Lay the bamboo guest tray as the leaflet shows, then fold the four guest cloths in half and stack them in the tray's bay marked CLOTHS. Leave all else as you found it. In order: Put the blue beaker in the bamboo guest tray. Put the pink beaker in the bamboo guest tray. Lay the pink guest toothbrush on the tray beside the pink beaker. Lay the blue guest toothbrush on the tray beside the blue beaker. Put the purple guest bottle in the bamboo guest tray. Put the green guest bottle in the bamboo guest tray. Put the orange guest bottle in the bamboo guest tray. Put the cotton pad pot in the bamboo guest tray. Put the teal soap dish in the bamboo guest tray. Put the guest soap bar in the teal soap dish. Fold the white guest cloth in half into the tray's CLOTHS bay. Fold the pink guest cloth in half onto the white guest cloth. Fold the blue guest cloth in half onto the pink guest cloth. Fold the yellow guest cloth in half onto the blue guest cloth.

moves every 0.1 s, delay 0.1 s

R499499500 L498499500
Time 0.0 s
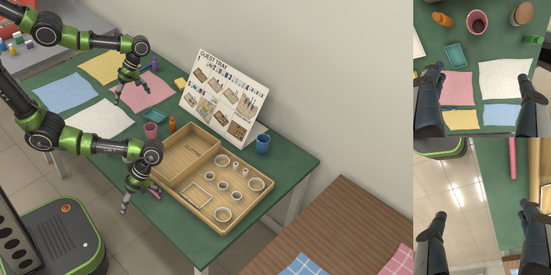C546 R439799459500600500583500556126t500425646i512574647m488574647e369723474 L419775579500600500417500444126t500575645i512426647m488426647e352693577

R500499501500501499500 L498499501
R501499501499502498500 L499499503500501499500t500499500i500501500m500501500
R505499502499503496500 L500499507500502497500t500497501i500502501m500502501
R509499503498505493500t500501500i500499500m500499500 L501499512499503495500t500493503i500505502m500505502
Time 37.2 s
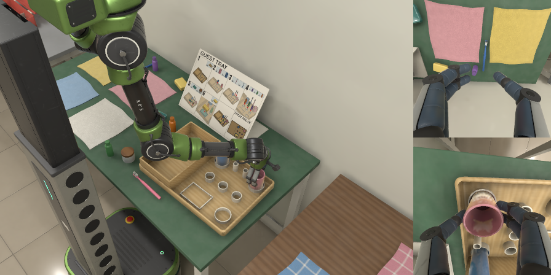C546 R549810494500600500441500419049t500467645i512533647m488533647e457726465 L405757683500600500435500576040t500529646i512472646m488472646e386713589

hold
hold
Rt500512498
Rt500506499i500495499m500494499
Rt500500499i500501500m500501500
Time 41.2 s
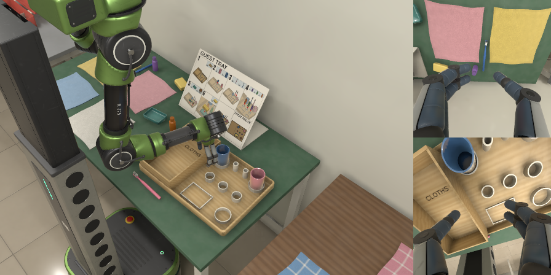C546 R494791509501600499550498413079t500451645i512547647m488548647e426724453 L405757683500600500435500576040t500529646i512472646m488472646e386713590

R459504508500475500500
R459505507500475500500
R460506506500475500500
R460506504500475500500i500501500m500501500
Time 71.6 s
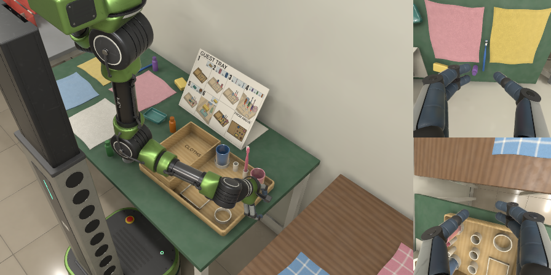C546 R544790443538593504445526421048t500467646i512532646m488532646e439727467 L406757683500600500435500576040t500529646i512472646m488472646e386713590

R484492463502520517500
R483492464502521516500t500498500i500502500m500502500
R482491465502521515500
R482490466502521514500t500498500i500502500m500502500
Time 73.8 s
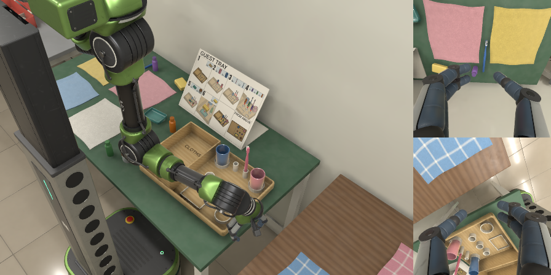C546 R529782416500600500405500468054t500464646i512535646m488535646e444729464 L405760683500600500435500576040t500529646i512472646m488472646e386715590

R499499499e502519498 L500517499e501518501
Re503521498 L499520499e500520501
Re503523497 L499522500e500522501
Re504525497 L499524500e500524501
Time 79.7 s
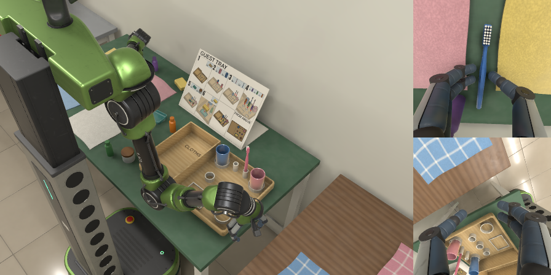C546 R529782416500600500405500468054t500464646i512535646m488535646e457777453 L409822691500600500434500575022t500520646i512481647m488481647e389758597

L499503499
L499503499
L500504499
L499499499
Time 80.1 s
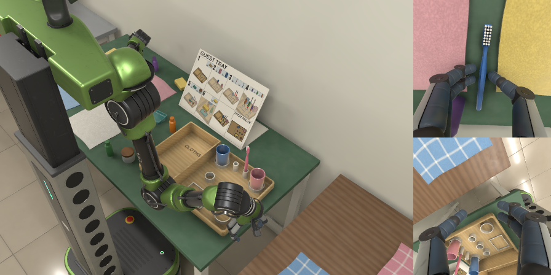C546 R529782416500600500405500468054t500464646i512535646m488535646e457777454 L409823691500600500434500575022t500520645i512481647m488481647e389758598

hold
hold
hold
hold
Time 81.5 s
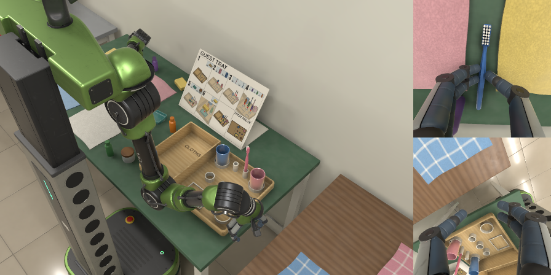C546 R529782416500600500405500468054t500464646i512535646m488535646e457777453 L409823691500600500434500575008t500513646i512488647m488488647e389758598

Lt500491496i500506497m500506497
Lt500488495i500508496m500509496
hold
Lt500492497i500507497m500508497
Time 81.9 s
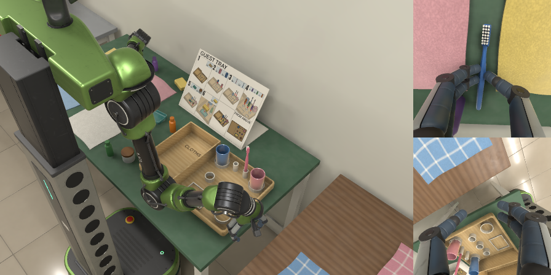C546 R529782416500600500405500468054t500464646i512535646m488535646e457777453 L409823691500600500434500575006t500511645i512489646m488488647e389758597

Lt500496499i500504499m500505498
hold
hold
L499499499
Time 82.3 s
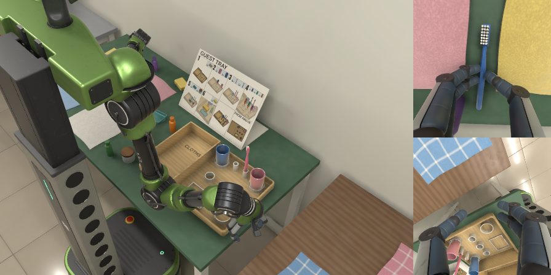C546 R529782416500600500405500468054t500464646i512535646m488535646e457777453 L409823691500600500434500575006t500512645i512489647m488489647e389758597

L499497499
L499495499
L499493500
L500490500i500504498
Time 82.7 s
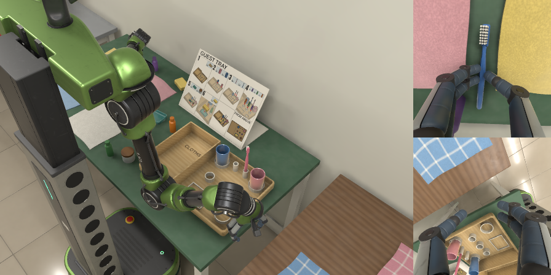C546 R529782416500600500405500468054t500464646i512535646m488535646e457777453 L409822691500600500434500575005t500512645i512489647m488489646e389758597

L500488500
L500487500
L499488499
L499488499
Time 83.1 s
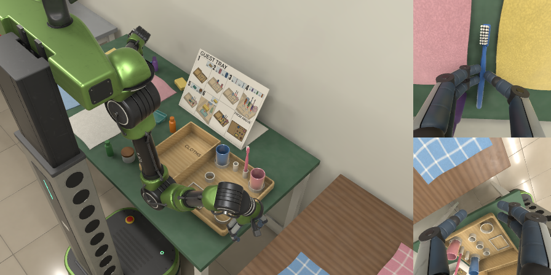C546 R529782416500600500405500468054t500464646i512535646m488535646e457777453 L409818691500600500434500575005t500512645i512490646m488489646e389758597

L499489499
hold
hold
hold
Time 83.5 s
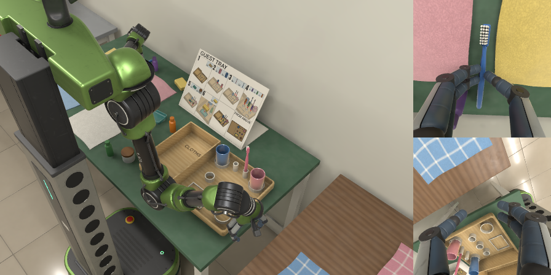C546 R529782416500600500405500468054t500464646i512535646m488535646e457777453 L409815691500600500434500575005t500512645i512490646m488489646e389759597

hold
hold
L500499500
hold
L499499501
L499499500
L499499500
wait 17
L499497499
L499495499
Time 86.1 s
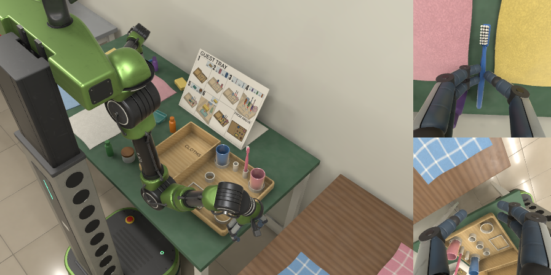C546 R529782416500600500405500468054t500464646i512535646m488535646e457777453 L409815691500600500434500575005t500512645i512490646m488489646e389758597

L499491499
L498488499
L498483498
L497478498
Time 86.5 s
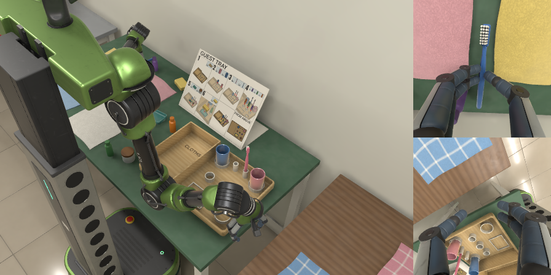C546 R529782416500600500405500468054t500464646i512535646m488535646e457777453 L408813691500600500434500575005t500512645i512490646m488489646e389759597

L497473497
L497469496500501500500
L499469493500502501500
L501470489501503501500
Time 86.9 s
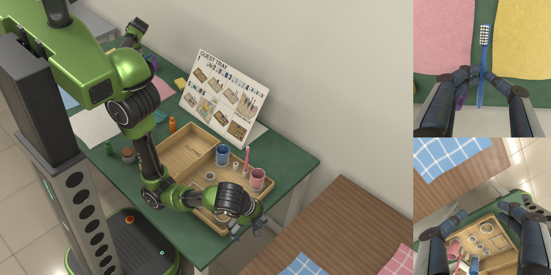C546 R529782416500600500405500468054t500464646i512535646m488535646e457777454 L408804690500600500435500576005t500512645i512490646m488489646e389759596

L506474484501505502500
L510477478502508503500
L514481472502510504500
L518485467503512505500
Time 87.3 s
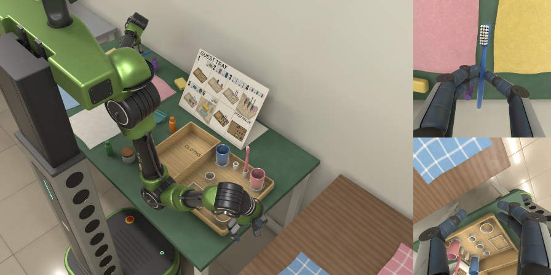C546 R529782416500600500405500468054t500464646i512535646m488535646e457777453 L410796685498600502440497580005t500512645i512490646m488489646e389762592

L523490461503514505500
L526493457503516506500
L527494455504517506500
L527495454504517506500
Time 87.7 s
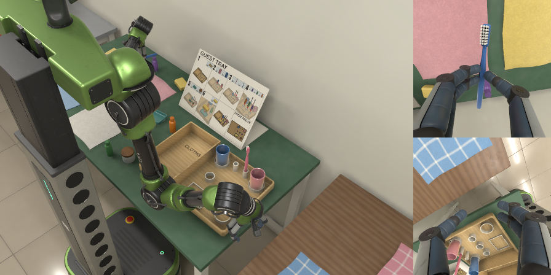C546 R529782416500600500405500468054t500464646i512535646m488535646e457777454 L417792673492599507454491588005t500512645i512490646m488489646e390768581

L527495453505517506500
L527495453505518506500
L528495453505518506500
L527495454505517506500
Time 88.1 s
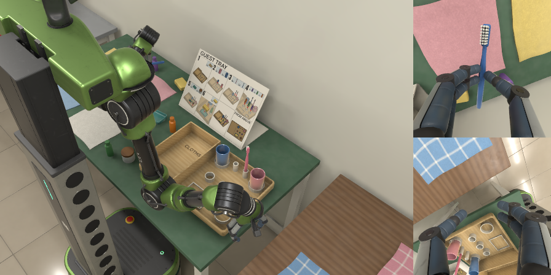C546 R529782416500600500405500468054t500464646i512535646m488535646e457777454 L426791658487598515473482595005t500512645i512490646m488489646e389772568

L527496454505517506500
L527496454505517505500
L527496454505518505500
L527495454505517505500
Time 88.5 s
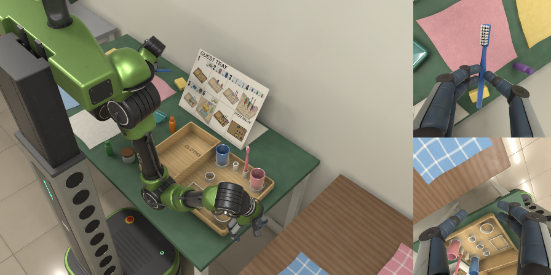C546 R529782416500600500405500468054t500464646i512535646m488535646e457777454 L435789643484596524493475597005t500512645i512490646m488489646e386775558

L527495454505517505500
L527495454506517505500
L527496454506518505500
L526496454506518505500
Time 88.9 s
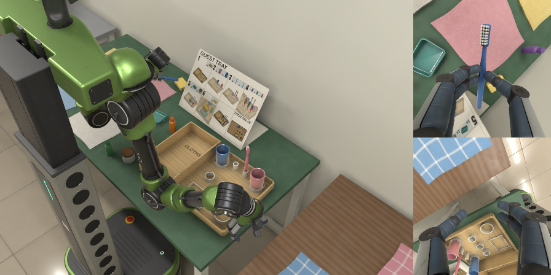C546 R529782416500600500405500468054t500464646i512535646m488535646e457777454 L444788628484593533513469594005t500512645i512490646m488489646e383777551

L526496454506517504500
L526496454507517504500
L526495454507517504500
L526496455507517504500
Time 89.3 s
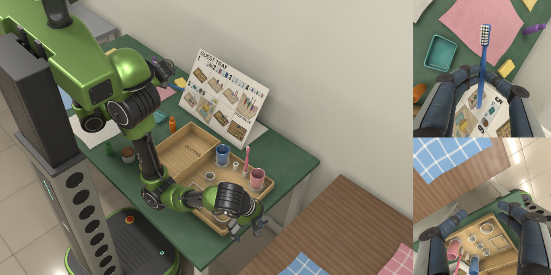C546 R529782416500600500405500468054t500464646i512535646m488535646e457777454 L453786613487589543533463587005t500512645i512490646m488489646e380777547

L526496455507517504500
L526496455507517503500
L526496454507517503500
L526496454507517503500
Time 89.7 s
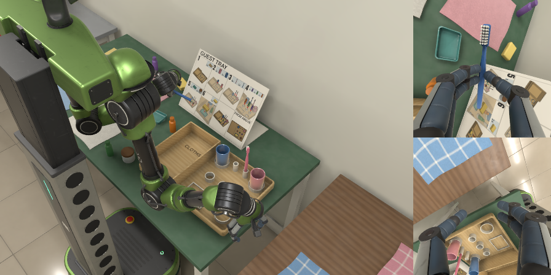C546 R529782416500600500405500468054t500464646i512535646m488535646e457777454 L461785600491585552549459577005t500512645i512490646m488489646e379777545

L525496454507517503500
L525495455508517503500
L525495455508518502500
L525495455508518502500
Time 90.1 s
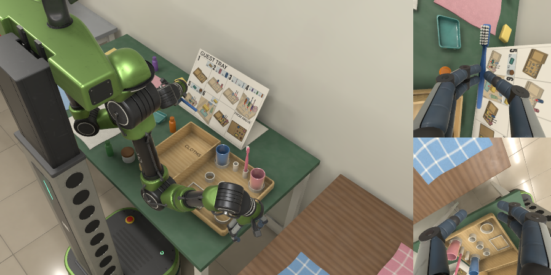C546 R529782416500600500405500468054t500464646i512535646m488535646e457777454 L471783583500579561565454560005t500512645i512490646m488489646e379777543

L525496455508517502500
L526496455508517502500
L526496455508517502500
L526495455509517501500
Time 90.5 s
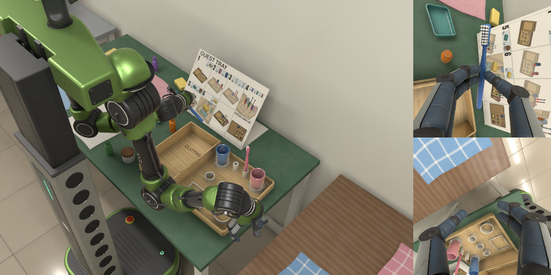C546 R529782416500600500405500468054t500464646i512535646m488535646e457777454 L480782569510573567577451542005t500512645i512490646m488489646e381777541

L525496455509517501500
L525496455509517501500
L525496455509517500500
L525496455509517500500
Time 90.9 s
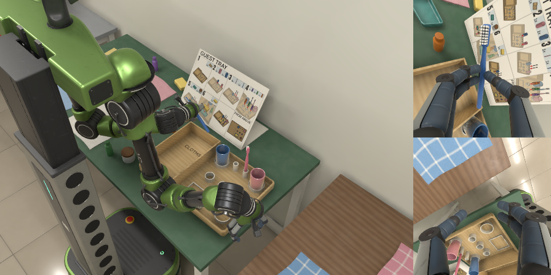C546 R529782416500600500405500468054t500464646i512535646m488535646e457777454 L489781554523566571583449521005t500512645i512490646m488489646e384777538

L525496456509517500500
L525495455508517500500
L525495455509517499500
L525496455509517499500
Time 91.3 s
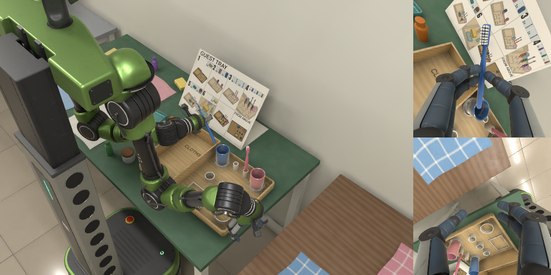C546 R529782416500600500405500468054t500464646i512535646m488535646e457777454 L498779539536559572585448500005t500512645i512490646m488489646e387776535

L525496456509517499500
L525496457509517499500
L524496459509517499500
L523498462510515499500
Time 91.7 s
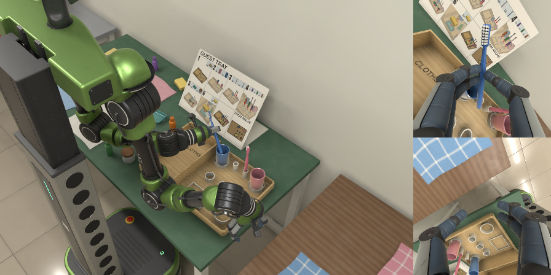C546 R529782416500600500405500468054t500464646i512535646m488535646e457777454 L507778525550551570583448478005t500512645i512490646m488489646e391775531

L521500467511513500500
L519501473513511500500
L517503480514509501500
L515505486515507502500
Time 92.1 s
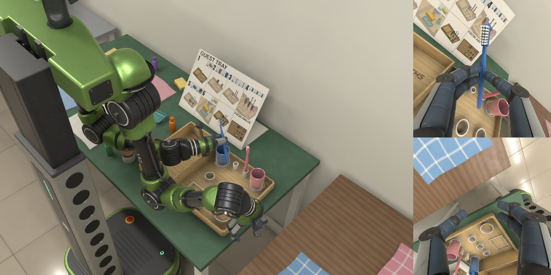C546 R529782416500600500405500468054t500464646i512535646m488535646e457777454 L514778514560541569579453460005t500512645i512490646m488489646e394773528

L513507492516505503500
L511509497517503504500
L510510500518501504500
L509511502518501504500
